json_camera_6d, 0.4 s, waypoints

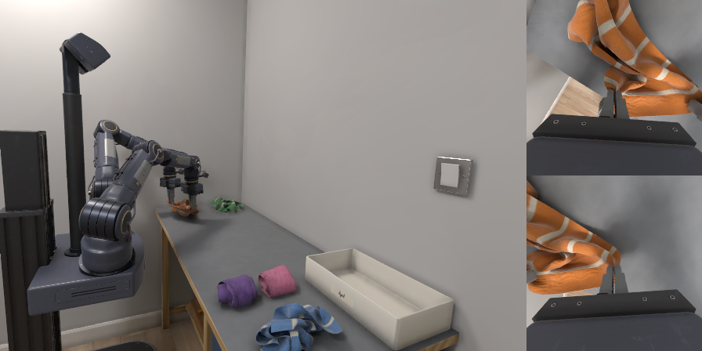R -352 152 1508, -2 96 27, 82 17 -55, 3. L -489 132 1605, 1 99 12, 86 5 -51, 2. Base. Camera 1231, 4 -99 -14
{"right": {"position": [-0.352, 0.152, 1.508], "rotation": [0.577, -0.205, 0.790, 0.816, 0.169, -0.552], "gripper": 0.003}, "left": {"position": [-0.489, 0.132, 1.605], "rotation": [0.517, -0.111, 0.849, 0.856, 0.051, -0.514], "gripper": 0.002}, "base": [0.000, 0.000, 0.000]}

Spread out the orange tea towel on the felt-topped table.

{"right": {"position": [-0.320, 0.117, 1.465], "rotation": [0.651, -0.243, 0.719, 0.759, 0.178, -0.627], "gripper": 0.003}, "left": {"position": [-0.454, 0.090, 1.574], "rotation": [0.545, -0.154, 0.824, 0.834, 0.000, -0.551], "gripper": 0.002}, "base": [0.000, 0.000, 0.000]}
